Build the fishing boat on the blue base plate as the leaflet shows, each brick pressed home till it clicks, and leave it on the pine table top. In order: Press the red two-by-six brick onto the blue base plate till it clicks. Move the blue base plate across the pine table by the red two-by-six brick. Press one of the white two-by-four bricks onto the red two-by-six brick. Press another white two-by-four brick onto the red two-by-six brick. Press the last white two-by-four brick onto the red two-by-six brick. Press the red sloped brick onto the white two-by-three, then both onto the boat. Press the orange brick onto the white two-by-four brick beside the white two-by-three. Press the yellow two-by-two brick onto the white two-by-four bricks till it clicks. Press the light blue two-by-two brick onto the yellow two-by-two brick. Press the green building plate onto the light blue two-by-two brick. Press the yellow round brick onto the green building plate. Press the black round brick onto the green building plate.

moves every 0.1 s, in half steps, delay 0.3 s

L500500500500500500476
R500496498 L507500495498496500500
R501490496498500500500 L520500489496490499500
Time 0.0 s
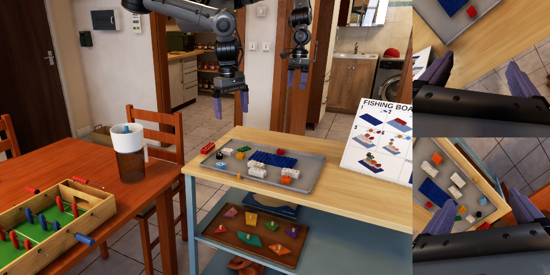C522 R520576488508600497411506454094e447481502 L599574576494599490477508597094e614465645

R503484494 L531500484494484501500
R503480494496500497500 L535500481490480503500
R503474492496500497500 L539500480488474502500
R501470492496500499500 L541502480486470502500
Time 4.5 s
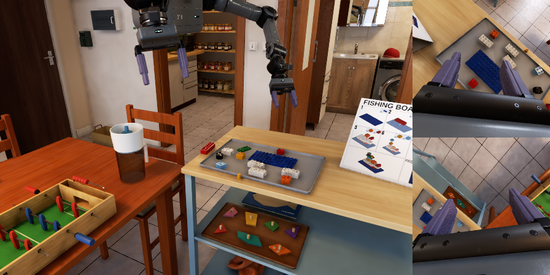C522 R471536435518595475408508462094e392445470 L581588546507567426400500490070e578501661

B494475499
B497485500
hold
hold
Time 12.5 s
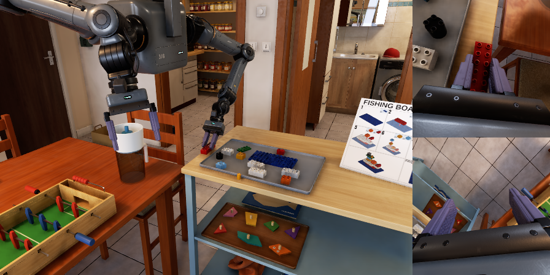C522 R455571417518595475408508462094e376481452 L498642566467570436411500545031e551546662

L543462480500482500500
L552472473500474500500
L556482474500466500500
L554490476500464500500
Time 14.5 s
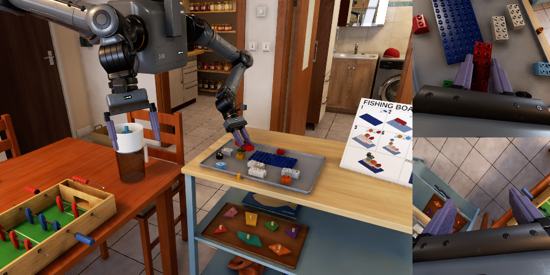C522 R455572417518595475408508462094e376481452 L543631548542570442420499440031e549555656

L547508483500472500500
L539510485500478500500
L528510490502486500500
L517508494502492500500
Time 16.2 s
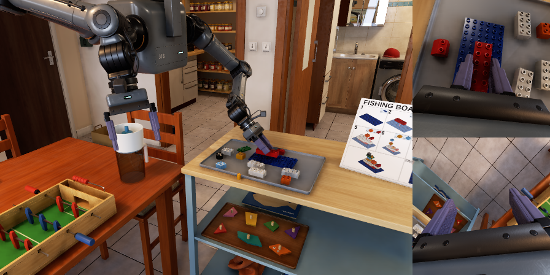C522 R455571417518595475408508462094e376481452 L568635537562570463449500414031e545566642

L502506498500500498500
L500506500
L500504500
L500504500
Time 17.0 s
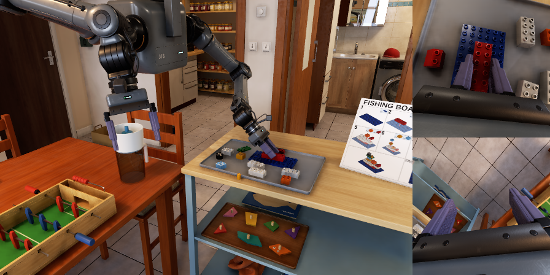C522 R455572417518595475408508462094e376481452 L572638535562569463449500414031e544568639

L493526505501500504500
L491534509
L488540510503500505500
L488538510505500505500
hold
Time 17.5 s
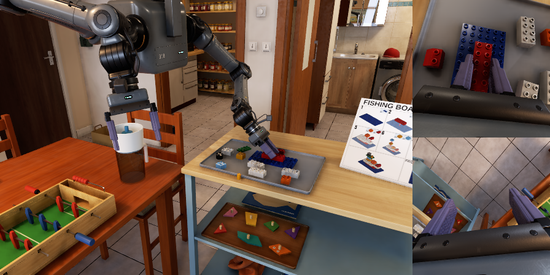C522 R456572417518595475408508462094e376481452 L572638535562570463449499414031e544568639

hold
L493516505502500502500
L498500502500500500500
L500482500
L502460502
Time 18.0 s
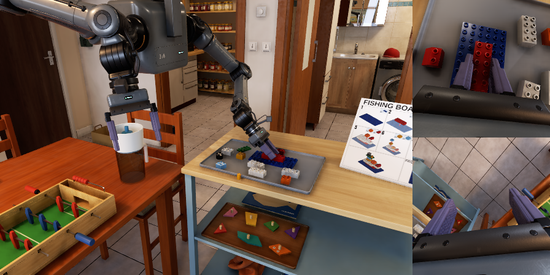C522 R456572417518595475408508462094e376481452 L572639535562569463449499414031e544568639

L507440507500502500500
L509432520500504500500
L516436545500510500500
L526446569500516500500
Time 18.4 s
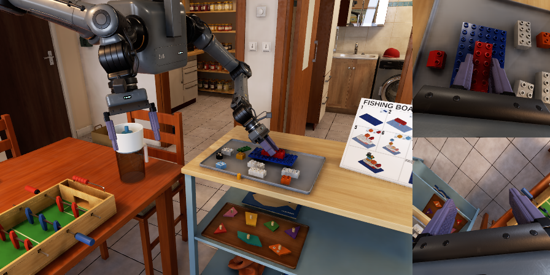C522 R455571417518595475408508462094e376481452 L572633535562569463449499414031e545567640

L534468584500522500500
L536490588500524500500
L535506590498526500500
L533516590500528500500
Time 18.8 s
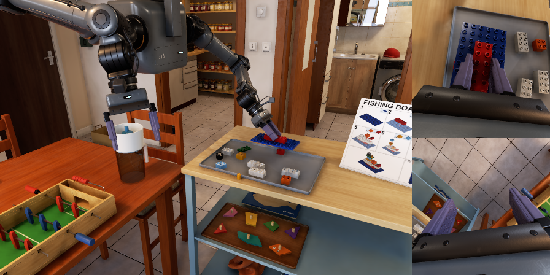C522 R455571417518595476408508462094e376481452 L576620546558569457441499419031e545560655

L535522592500528500500
L533528590500528500500
L532536586500526500500
L531544579500522500500
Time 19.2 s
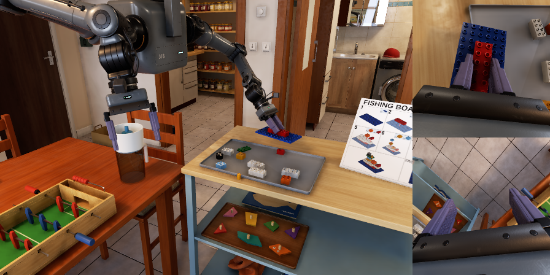C522 R455571417518595476408508462094e376481452 L584622567548569446426499433031e542546674

L524548560500516500500
L513548538500512500500
L505542519
L503534508500502500500
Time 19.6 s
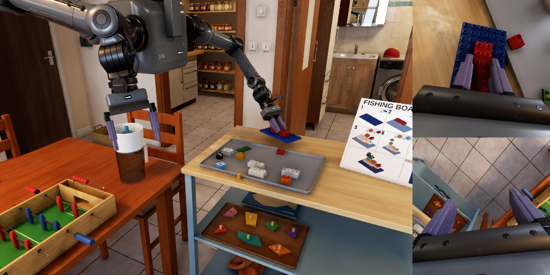C522 R455571417518595475408508462094e376481452 L591631585537569438415499448031e538537683

L502522502
L502512500
hold
hold
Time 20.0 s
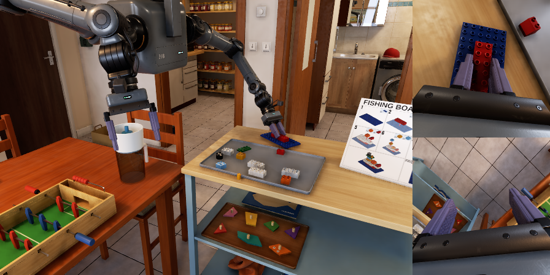C522 R455571417518595475408508462094e376481452 L592639589534569437413499451031e538540682

L500502500500502500519
hold
L500502500500500500500
hold
hold
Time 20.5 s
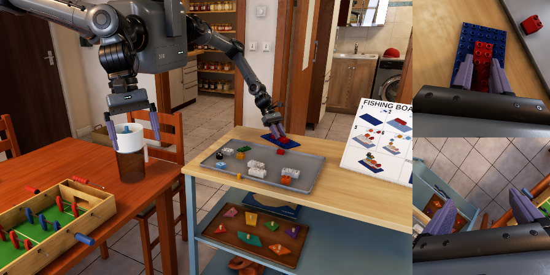C522 R455572417518595475408508462094e376481452 L592640589534569436412499452031e538541681

hold
L498498500
L498484498
L497466493
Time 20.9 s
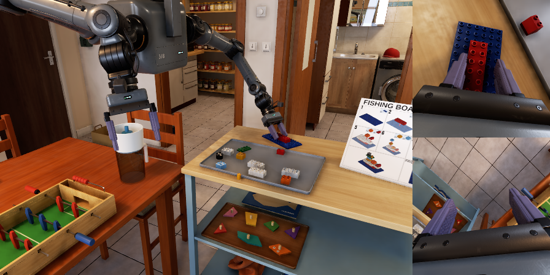C522 R455572417518595475408508462094e376481452 L592640589534569436412499452050e538541681

L491452476500504500500
L480448459500510500527
L465454432498518500500
L458466415498526500500
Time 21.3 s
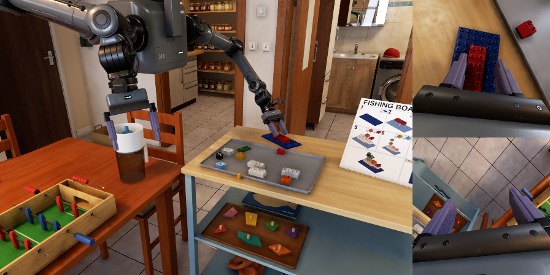C522 R455572417518595475408508462094e376481452 L591635588534569436412499452050e538539682

L453478408498532500500
L453486410498534500500
L456492417498536500500
L457496421498536500500e532520446
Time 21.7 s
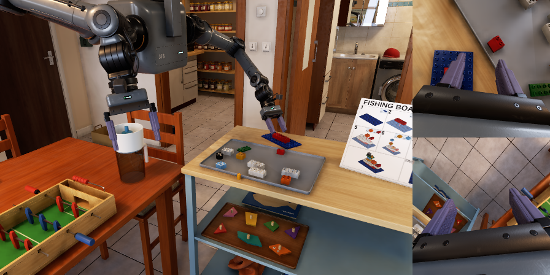C522 R455572417518595475408508462094e376481452 L584626572524568431406499467062e540539680

L457498423498536500500
L460498425498536500500
L458502425500536500500
L458502425500536500500
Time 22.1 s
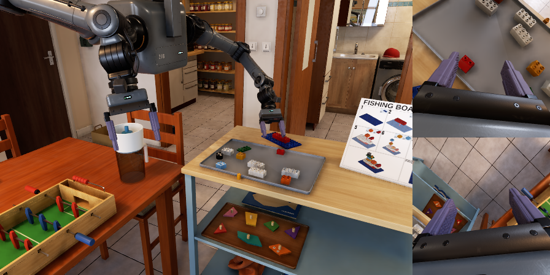C522 R455572417518595475408507462094e376481452 L574625554505567426400499493077e546544670

L456502425498536500500
L457504423498536500500
L453508418498534500500
L452510414498532500500
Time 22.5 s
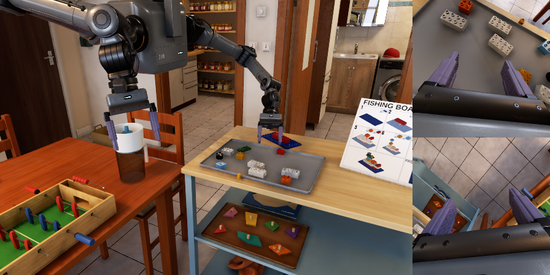C522 R455571417518595475408507462094e376481452 L565625537484567427402500521077e553549655

L455516423500528500500
L463518434500522500500
L474520454500514502500
L482520471500508500500
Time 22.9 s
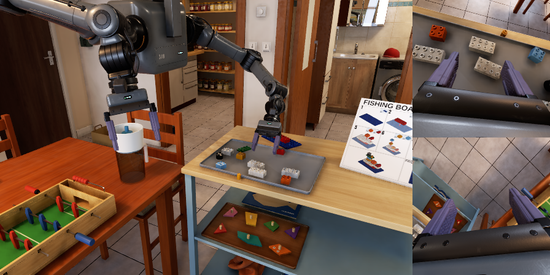C522 R455571417518595475408507462094e376481452 L555627518466565433411500546077e557552634

L492514487500504500500
L499506496
L500502498
hold
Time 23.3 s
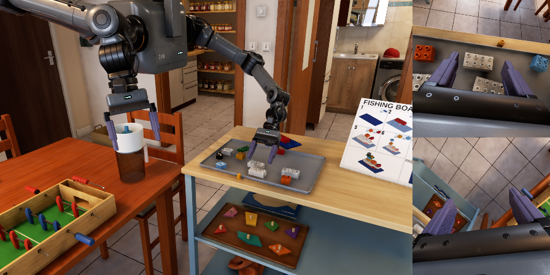C522 R455571417518595475408507462094e376481452 L549631509459565436416500554077e557553619

hold
hold
L497512493
L490526482
L487532478498500498500
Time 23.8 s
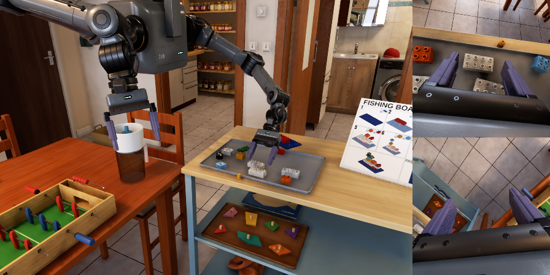C522 R455572417518595475408508462094e376481452 L549632508458565437416500555077e556554618

L489532478
L492528487
L495518493
L498508498
